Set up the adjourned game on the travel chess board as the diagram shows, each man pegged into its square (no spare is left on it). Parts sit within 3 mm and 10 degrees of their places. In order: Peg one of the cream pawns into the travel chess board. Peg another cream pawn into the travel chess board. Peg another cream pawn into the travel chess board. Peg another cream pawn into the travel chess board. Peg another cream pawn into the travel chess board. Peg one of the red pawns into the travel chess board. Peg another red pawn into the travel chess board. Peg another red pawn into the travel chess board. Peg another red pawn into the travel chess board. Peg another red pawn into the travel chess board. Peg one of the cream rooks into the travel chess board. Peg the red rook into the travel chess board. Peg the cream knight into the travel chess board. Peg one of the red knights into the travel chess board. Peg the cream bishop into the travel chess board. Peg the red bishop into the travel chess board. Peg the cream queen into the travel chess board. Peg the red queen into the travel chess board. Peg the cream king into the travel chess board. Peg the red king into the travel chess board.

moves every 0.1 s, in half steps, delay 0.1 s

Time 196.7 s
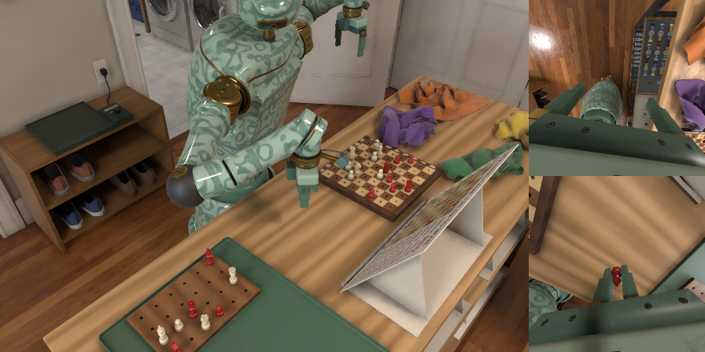C540 R527689454499600500504500400016e459656431 L576674643500600500558500418110e538655693

R592504556e614500504
R592504556
R592504554
R594506554
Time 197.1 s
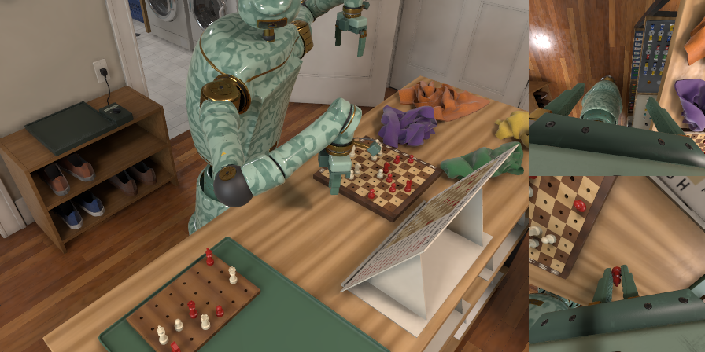C540 R547690466499600500504500400016e484657432 L576674643500600500558500418110e538655693

R592506554
R592506554e596510542
R592508554e593514550
R594508554e590512557
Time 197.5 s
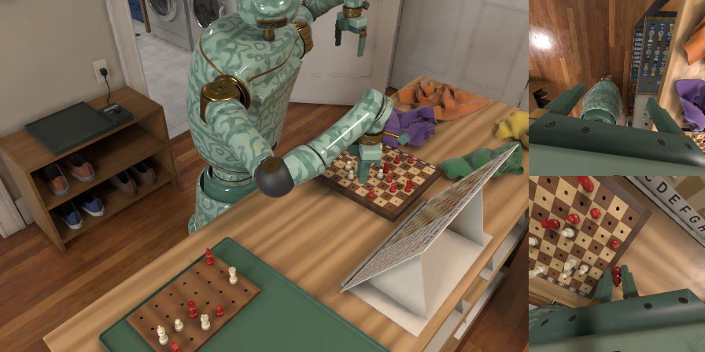C540 R567691479499600500504500400016e507657440 L576674643500600500558500418110e538655693

R594508554e583510563
R592508554499500496500e578510570
R592510554e575510578
R592510554e570510583
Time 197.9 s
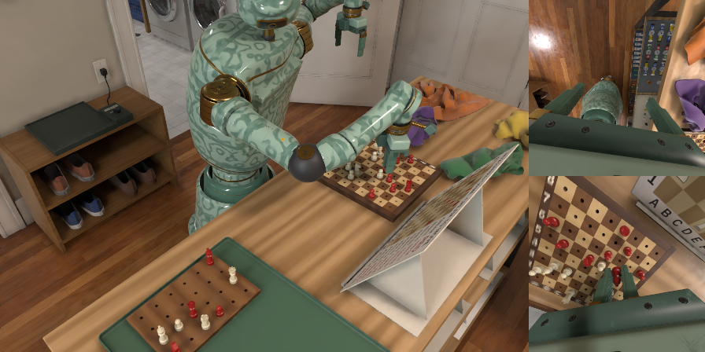C540 R587693491499600500504500400016e525659455 L576674643500600500558500418110e538655693

R589512549e564508588
R581510544e554504587
R562508534
R545506524
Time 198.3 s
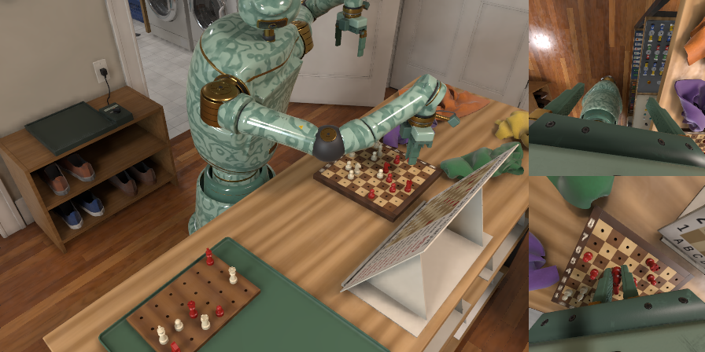C540 R606696503499600500504500400016e541659478 L576674643500600500558500418110e538655693

R525504511
hold
hold
R499500496
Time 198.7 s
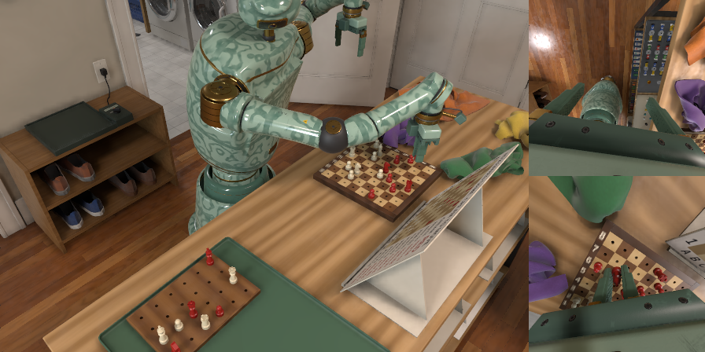C540 R609696504500600500504500400016e543659482 L576674643500600500558500418110e538655693

hold
hold
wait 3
R498524502
R498548502
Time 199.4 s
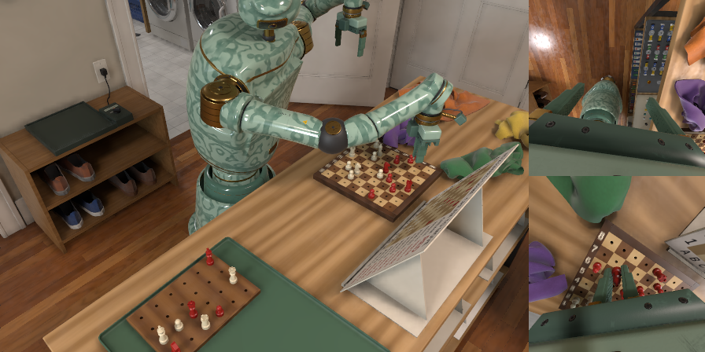C540 R609696504500600500504500400016e543659482 L576674643500600500558500418110e538655693

R500544502
R500526502
R498518502
R498518500
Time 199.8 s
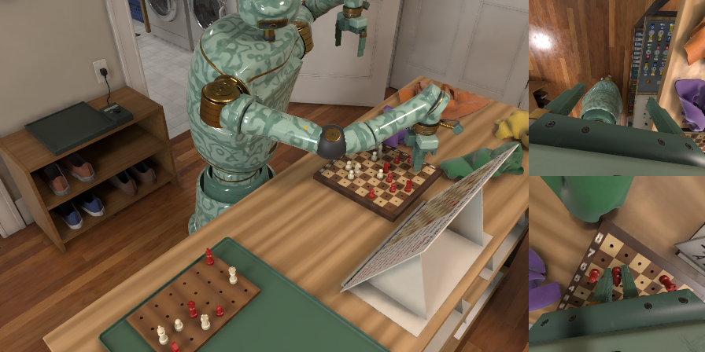C540 R609705504500600500504500400016e542665482 L576674643500600500558500418110e538655693

R500512500
hold
hold
R498500500500500500510
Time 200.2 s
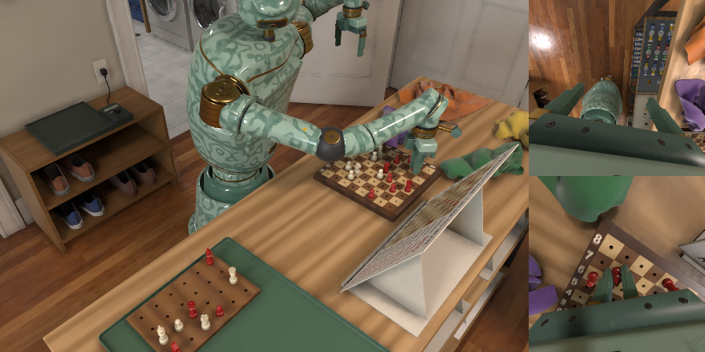C540 R609707504500600500504500400016e542665482 L576674643500600500558500418110e538655693

R498500500500500500508
hold
hold
hold
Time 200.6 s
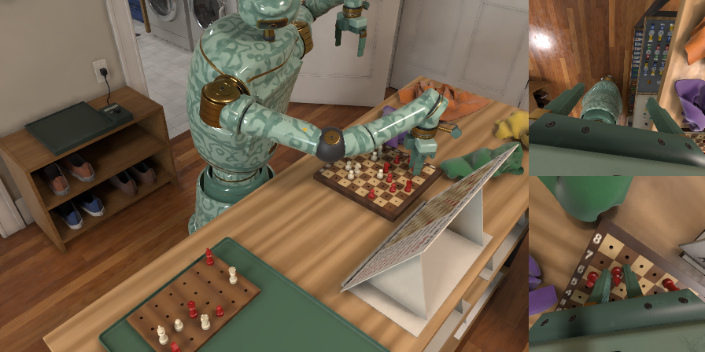C540 R609707504500600500504500400024e542666482 L576674643500600500558500418110e538655693

hold
R500482500
R500464500
R498450500
R494448497
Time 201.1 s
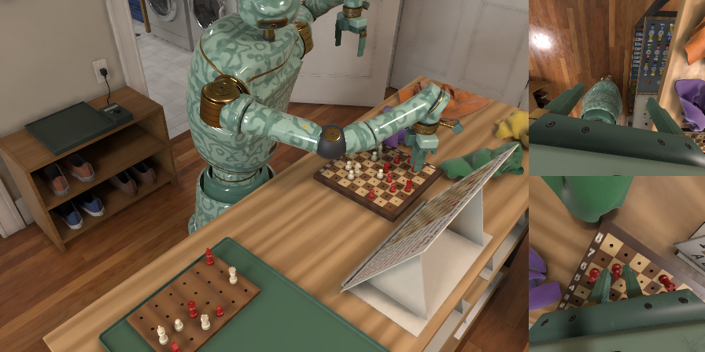C540 R609702504500600500504500400024e542663482 L576674643500600500558500418110e538655693

R476458483
R454474466
R430486449
R417492439e439506408
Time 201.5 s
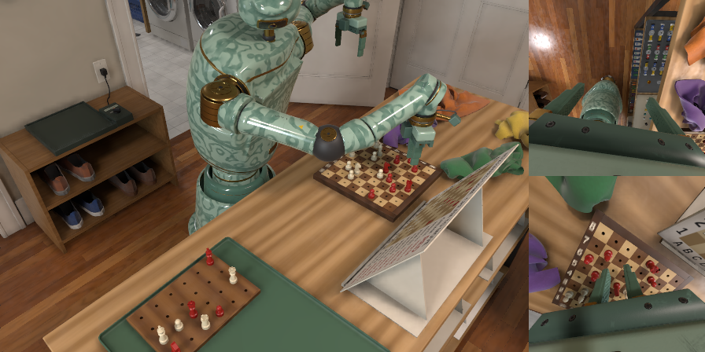C540 R603695499501600500504500400024e540659475 L576674643500600500558500418110e538655693

R411494437e432506411
R411494437e427500418
R411496437e423498424
R411494437e420496432
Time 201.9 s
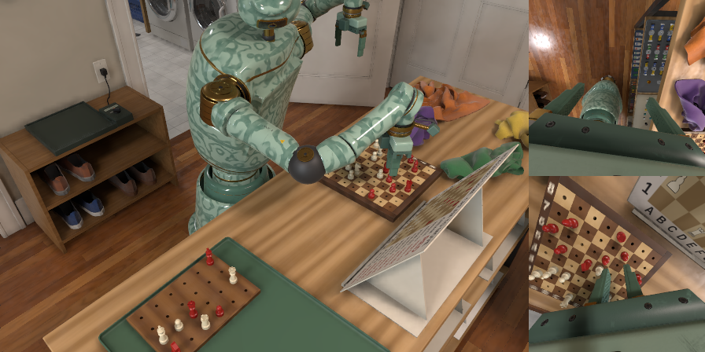C540 R584693486501600499504499400024e525660455 L576674643500600500558500418110e538655693

R411496437e415494437
R411496435e412494445
R409498434e405486450
R411498437
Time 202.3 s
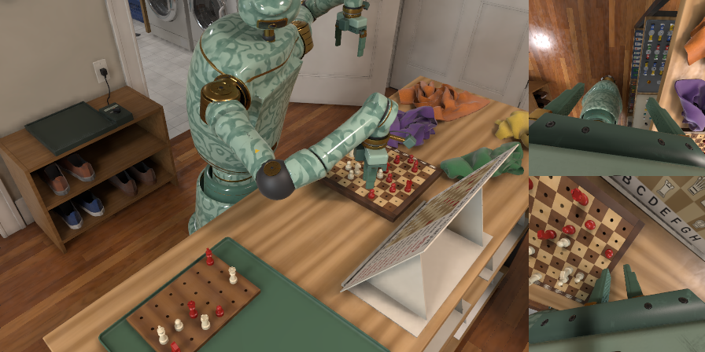C540 R566692471501600499504499400024e507660441 L576674643500600500558500418110e538655693

R411498437502500502500
R411498437
R413500437
R413500437
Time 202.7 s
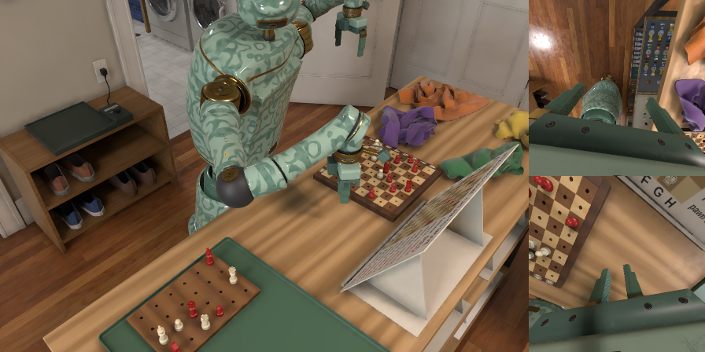C540 R547691458501600500504500400024e485658433 L576674643500600500558500418110e538655693

R411500437
R411502435
R413502437
R413502437
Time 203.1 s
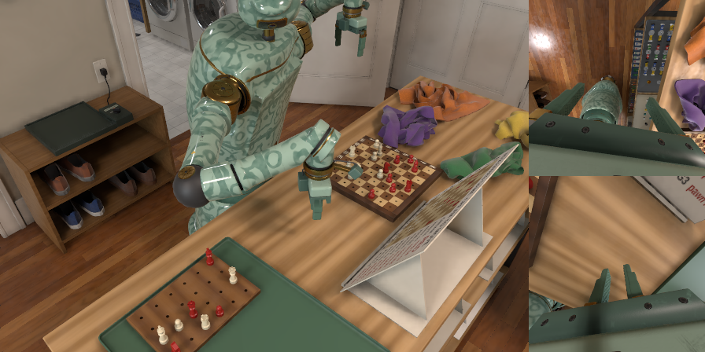C540 R529692443501600500504500400024e463656431 L576674643500600500558500418110e538655693

R413504437
R413504437
R413504437
R413504437
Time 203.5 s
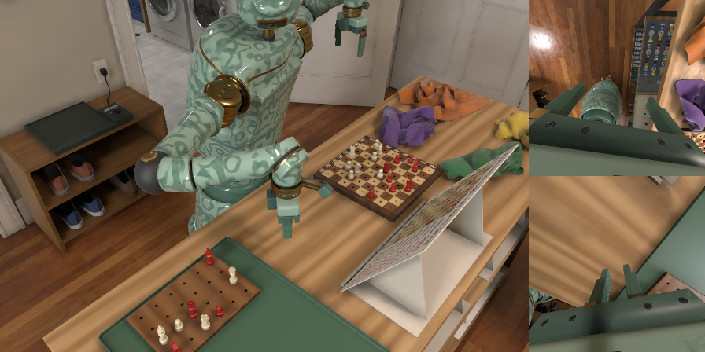C540 R508693428501600500504500400024e437648438 L576674643500600500558500418110e538655693

R413504437
R415506437
R419506440
R428506447
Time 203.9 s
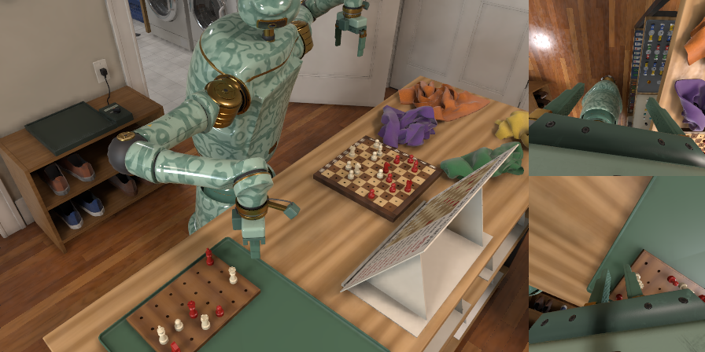C540 R492694416501600500504500400024e427642444 L576674643500600500558500418110e538655693

R443504459
R457504471
R478502485
R493500495
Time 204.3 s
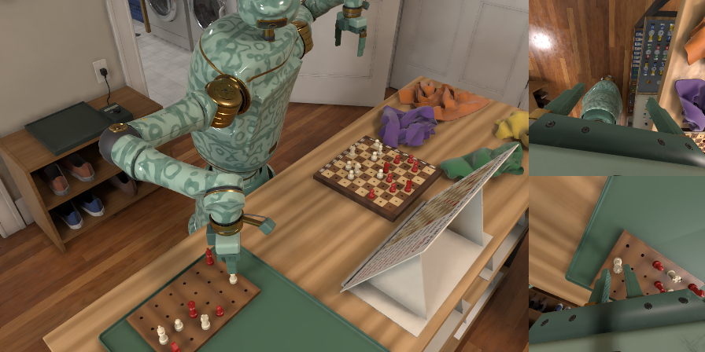C540 R481695407500600500504500400024e422639448 L576674643500600500558500418110e538655693

hold
R500498500
hold
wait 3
R502518502
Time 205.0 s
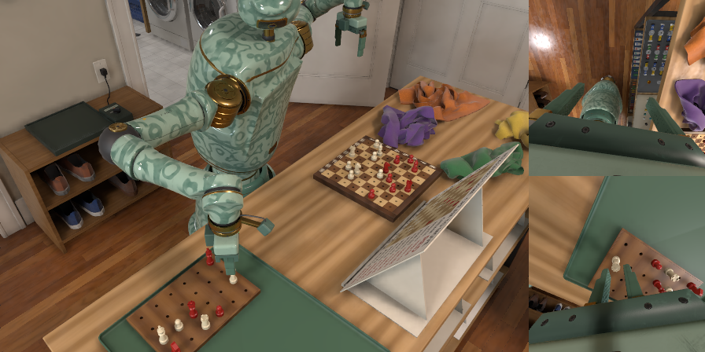C540 R481695407500600499504499400024e421639448 L576674643500600500558500418110e538655693

R504538502
R502546502502500500500
R500542502
R500534502
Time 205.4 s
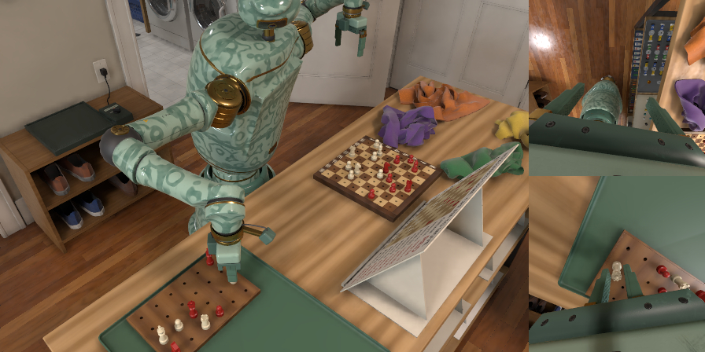C540 R482704407500600500504500400024e422640447 L576674643500600500558500418110e538655693

R500524502
R498514502
R498506500
hold
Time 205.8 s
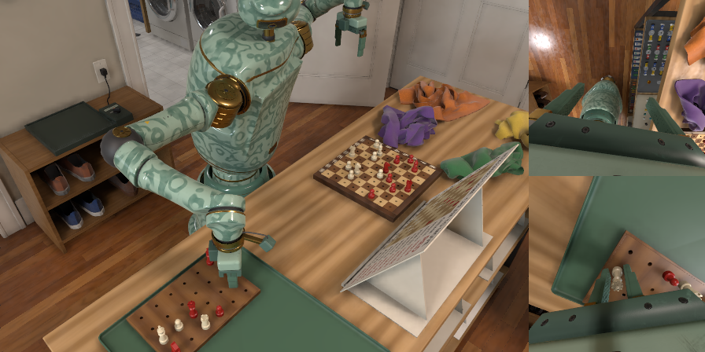C540 R481708407500600500504500400024e422641447 L576674643500600500558500418110e538655693

hold
R500498500500500500476
hold
hold
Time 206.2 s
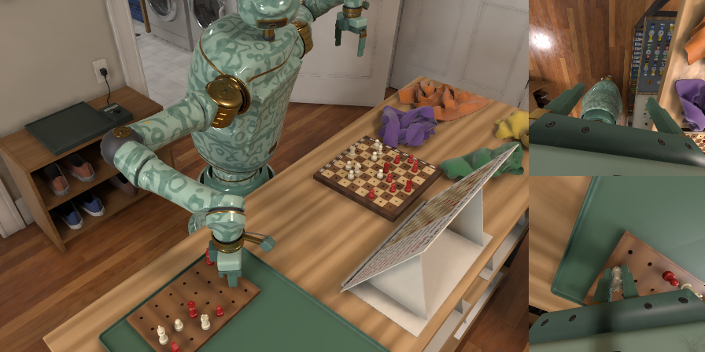C540 R481708407500600500504500400016e422641447 L576674643500600500558500418110e538655693

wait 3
R500486500
R503474504
R520472521e502502498
R541476539e507508493
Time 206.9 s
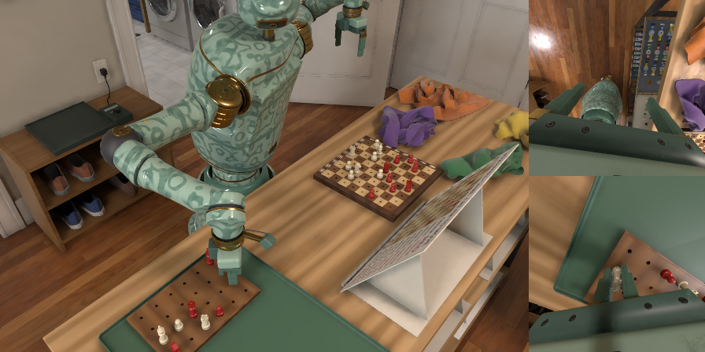C540 R482705408500600500504500400016e422640447 L576674643500600500558500418110e538655693

R560480556
R570482569500498500500
R575484576
R575484576
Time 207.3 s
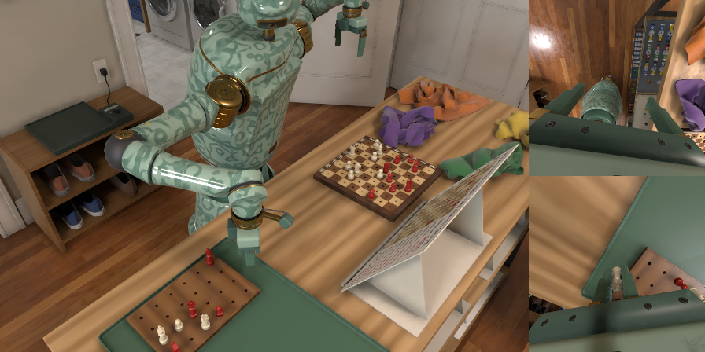C540 R493700419500600499504499400016e426642444 L576674643500600500558500418110e538655693

R573486578502498500500
R571486577
R571488577500498500500
R571488579
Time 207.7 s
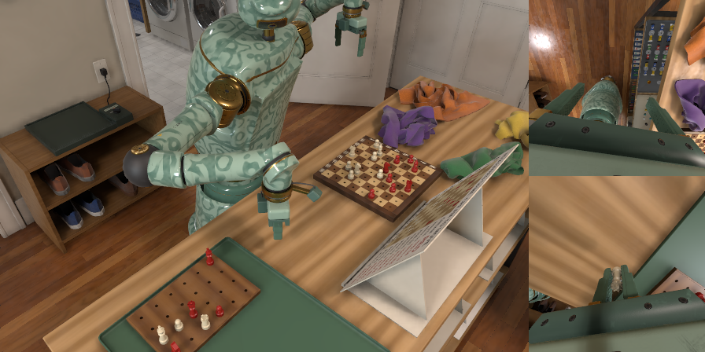C540 R509697436500600500506500400016e438648438 L576674643500600500558500418110e538655693

R569488581500498500500e592536471
R569490581
R569490581
R566492583502498498500
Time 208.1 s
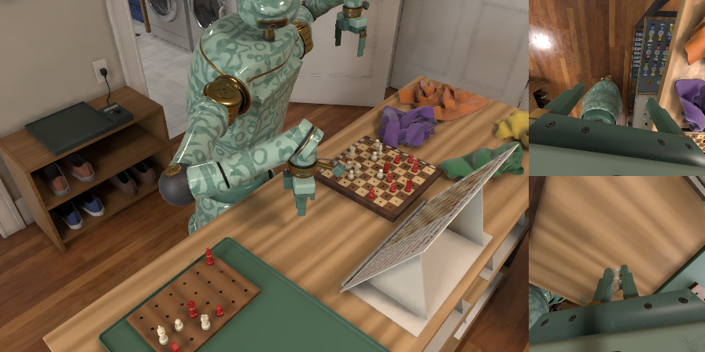C540 R524695454500600499507499400016e458656432 L576674643500600500558500418110e539655693

R564492583
R562494584
R562494584500498500500
R562496586e612500526
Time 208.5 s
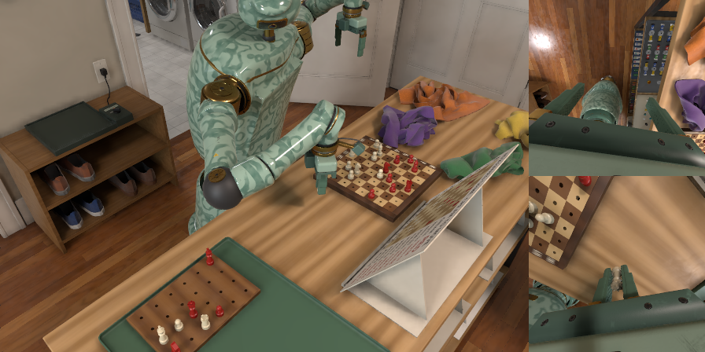C540 R538694472500600500508500400016e481657432 L576674643500600500558500418110e538655693

R562496586e608502536
R560498588
R560498588502498498500
R558500588
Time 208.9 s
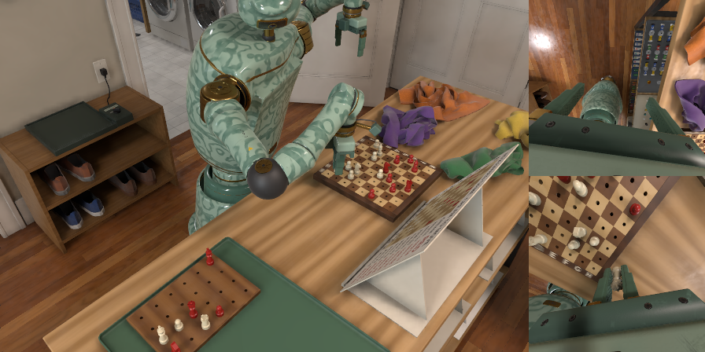C540 R553693493499600499509499400016e510656442 L576674643500600500558500418110e538655693

R554502583e580504556
R549504577e570508557
R539504561e553508547
R525504543500498498500
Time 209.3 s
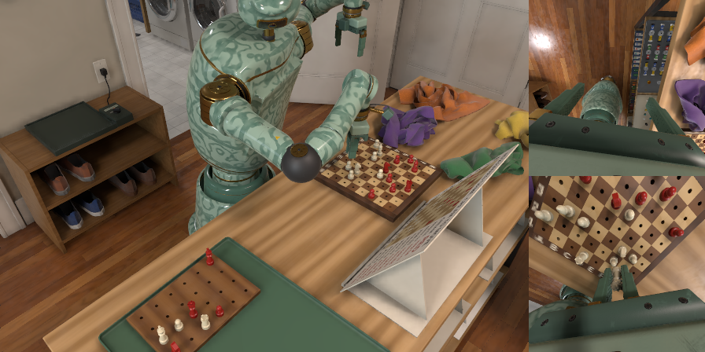C540 R563693509499600499510500401016e523655452 L576674643500600500558500418110e538655693

R513504522
hold
hold
hold
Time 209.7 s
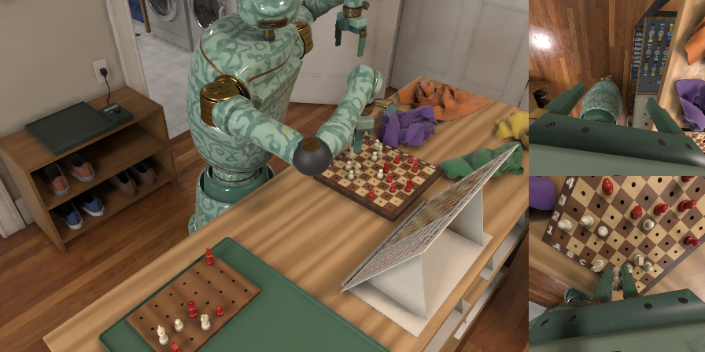C540 R567694515500600499511499401016e528656457 L576674643500600500558500418110e538655693

hold
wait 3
R500504498
R501514494
R500534496
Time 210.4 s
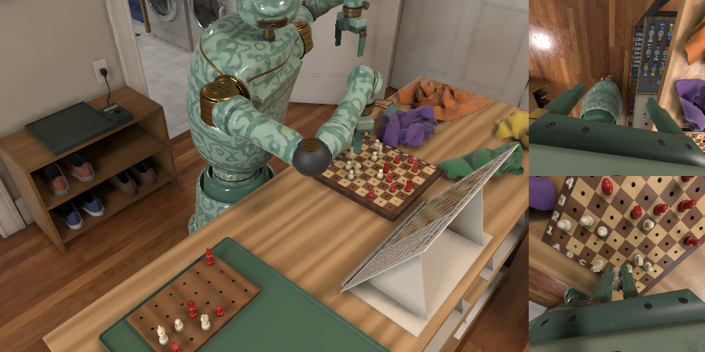C540 R567695514500600500511500401016e527657456 L576674643500600500558500418110e538655693

R500550498
R500544500
R500526500
R498518502e496526503
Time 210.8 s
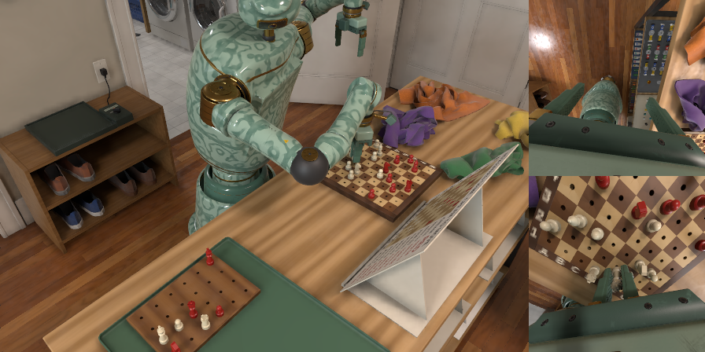C540 R567703514500600499511500401016e527663457 L576674643500600500558500418110e538655693

R498518502e494526501
R500512500
R500504500
hold
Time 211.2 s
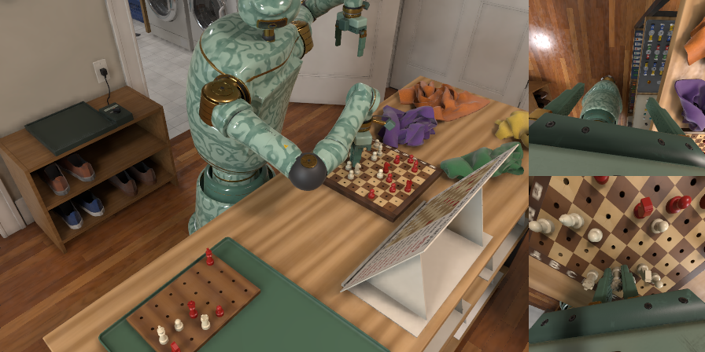C540 R567707514500600499511500401016e526667457 L576674643500600500558500418110e538655693

hold
R498500500502500500510
R498500500502500500508
hold
hold
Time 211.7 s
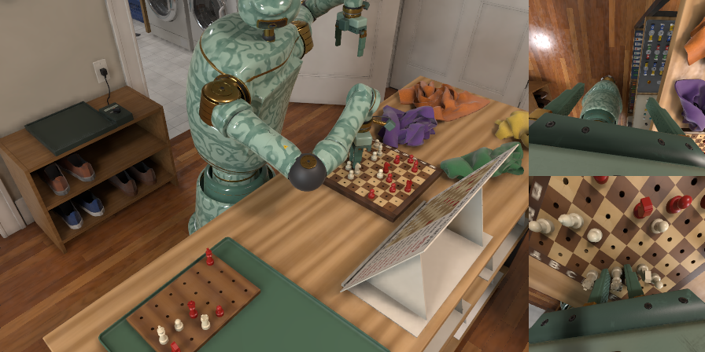C540 R567707514500600500511500401026e525668457 L576674643500600500558500418110e538655693

hold
hold
R500482500
R500464500
R500448500
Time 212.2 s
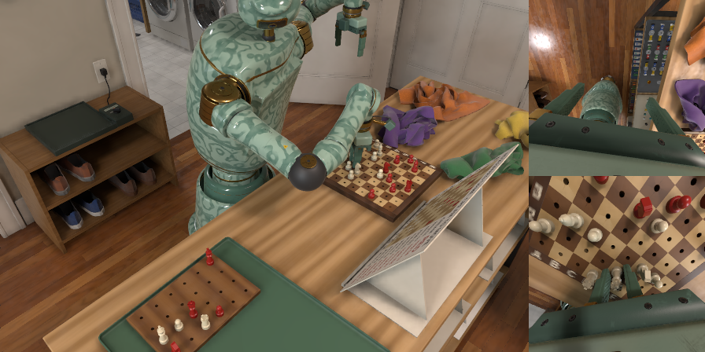C540 R567706514500600500511500401024e526667457 L576674643500600500558500418110e538655693

R496442498
R481452475
R466470449e461482461
R451484427500502500500e436496446
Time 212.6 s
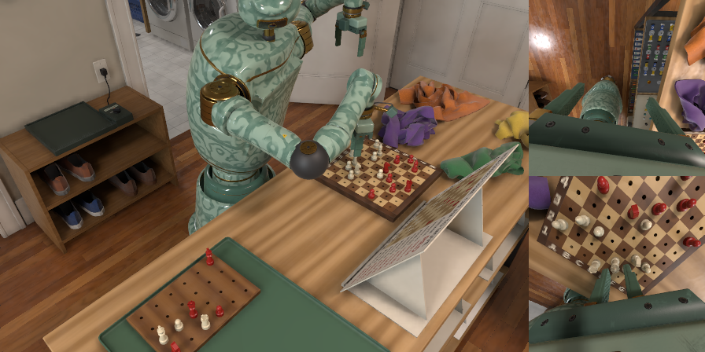C540 R565695512500600500511500401024e525656454 L576674643500600500558500418110e538655693

R440492416e419498440
R434494411e407500440
R435494409e400500447
R433494409500502502500e395500455
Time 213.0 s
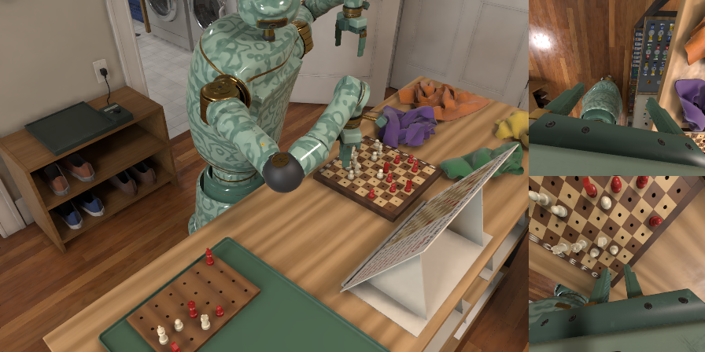C540 R554692495501600501510500401024e509656441 L576674643500600500558500418110e538655693

R433494409e390500462
R432496411e389500472
R430498411498502502500e387498482
R430498413
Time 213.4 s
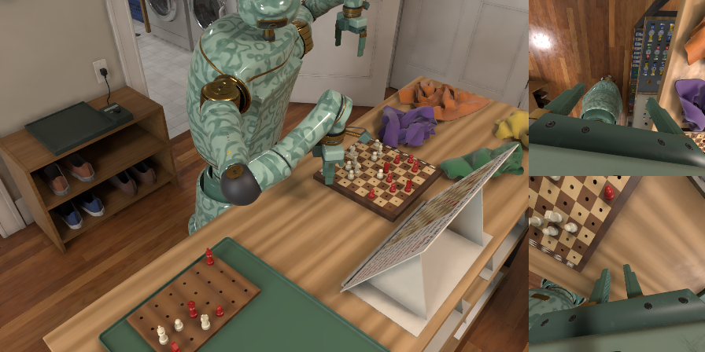C540 R538691473501600501509501400024e479656431 L576674643500600500558500418110e538655693

R430498413
R430500413500502502500
R428500413
R426500414
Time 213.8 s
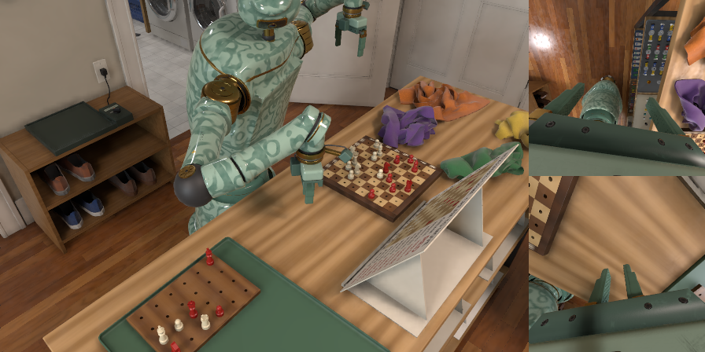C540 R526691456500600500508500400024e460655431 L576674643500600500558500418110e538655693

R426500414
R428502416498502500500
R428502416
R425502418500502500500
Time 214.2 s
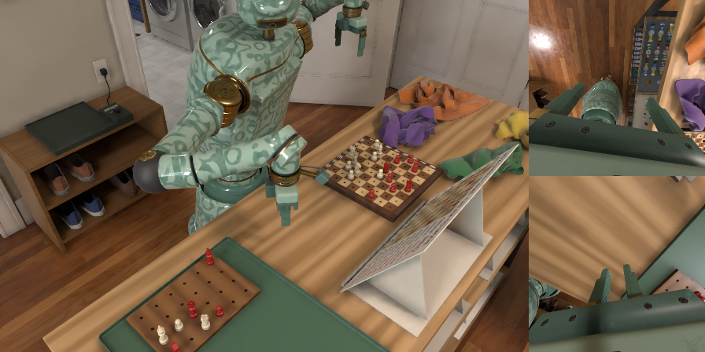C540 R510691437500600500507500400024e439648437 L576674643500600500558500418110e538655693

R424502418
R424504418e458484529
R425504420498502502500e467492524
R423504420e473494521
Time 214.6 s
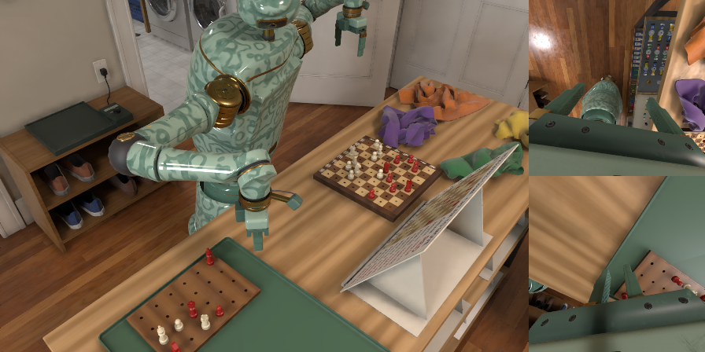C540 R494692419500600501506501400024e427642444 L576674643500600500558500418110e538655693

R421504422e480498516
R423506422
R425508422498502500500
R426508426
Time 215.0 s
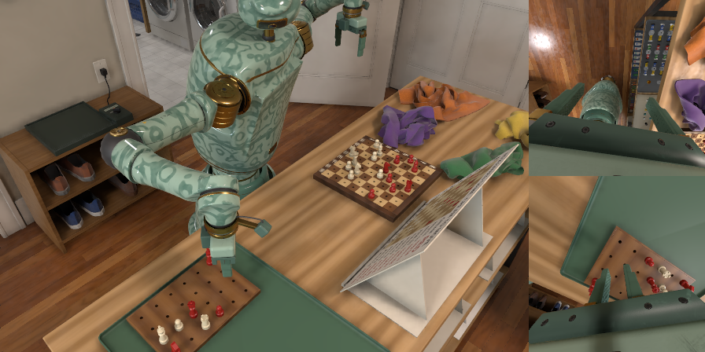C540 R477693402500600501505501400024e422642447 L576674643500600500558500418110e538655693

R431506435
R448504449
R464504463
R482502482
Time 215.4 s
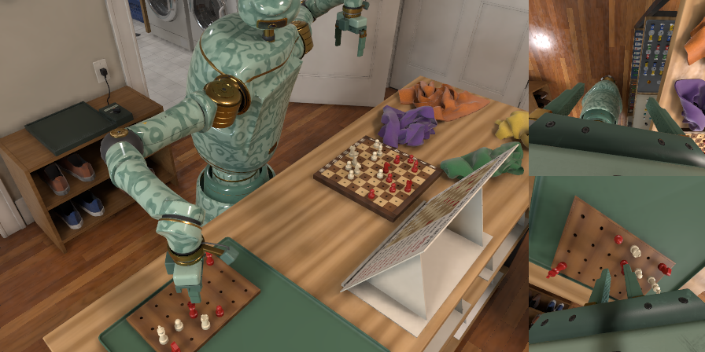C540 R463694388500600500504500400024e422642447 L576674643500600500558500418110e538655693

hold
hold
hold
hold
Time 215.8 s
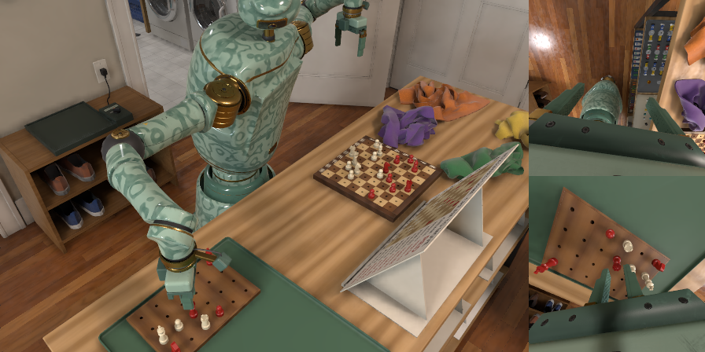C540 R461695385500600500504500400024e423643447 L576674643500600500558500418110e538655693

hold
hold
R500518500
R502540498
R502548498e502514496
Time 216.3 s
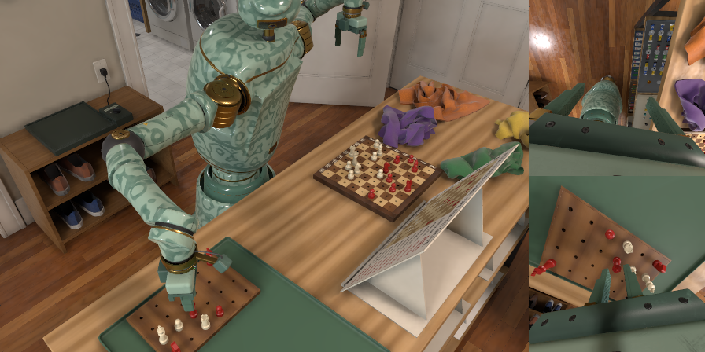C540 R461697385500600500504500400024e423643447 L576674643500600500558500418110e538655693

R500544500
R498534502
R498524502
R500514502
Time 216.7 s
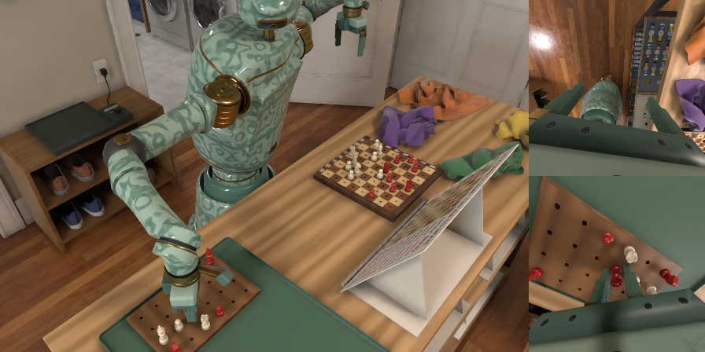C540 R461706385500600500504500400024e423645446 L576674643500600500558500418110e538655693

R500506500
hold
hold
R500500500500502500476
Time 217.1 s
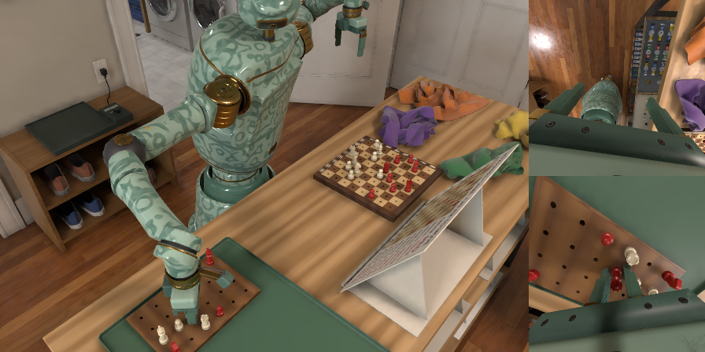C540 R461708385500600500504500400024e423645446 L576674643500600500558500418110e538655693

hold
R500498502500500500500
hold
hold
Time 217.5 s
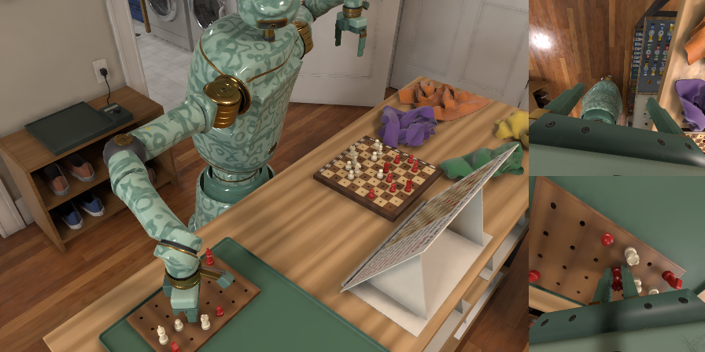C540 R461708385500600500504500400017e423645446 L576674643500600500558500418110e538655693

hold
R498488500
R498474500
R500460500
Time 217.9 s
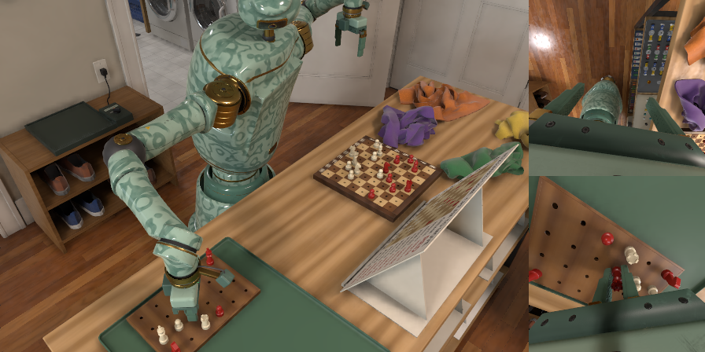C540 R461706385500600500504500400017e423645446 L576674643500600500558500418110e538655693

R506454503
R524460519
R548472538
R570482555
